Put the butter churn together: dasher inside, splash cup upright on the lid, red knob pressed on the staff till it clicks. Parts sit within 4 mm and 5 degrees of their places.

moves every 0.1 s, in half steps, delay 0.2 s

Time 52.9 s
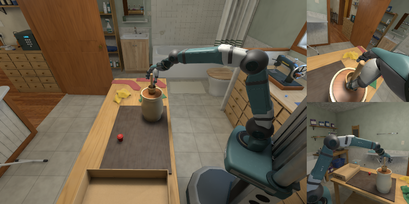C537 R494613455465592485450495587072t515503624i521590625m504591625e602557390

R424522428507472493500
R425534427509470492500
R428542428509470492500
R429548429511470491500
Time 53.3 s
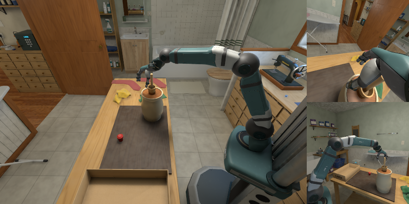C537 R480613443473595483435495576072t515503624i521590625m504591625e593561390

R433554432511470491500
R440564434511470491500
R450574439512470492500
R459582445512472492500
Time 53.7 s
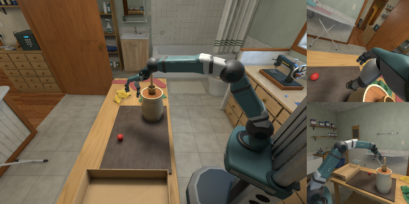C537 R465623428484598486419496559072t515503624i521590625m504591625e581568389

R468590452512476492500
R470592455510476493500
R469592456510478493500
R465590454508478494500
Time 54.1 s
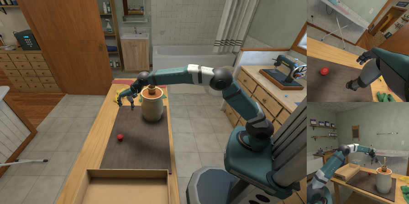C537 R456641417493599492409497540072t515503624i521590625m504591625e572576388

R462590453508480494500
R465584458505484497500
R471578467503490498500
R480560477503494501500
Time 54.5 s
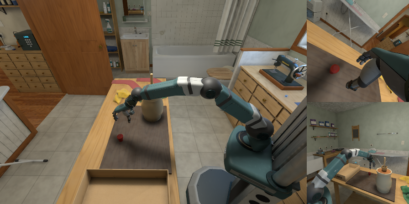C537 R449661407499600498403500524072t515503624i521590625m504591625e562587386

R490538488
R498516494
R502506499500500500500
R500500500
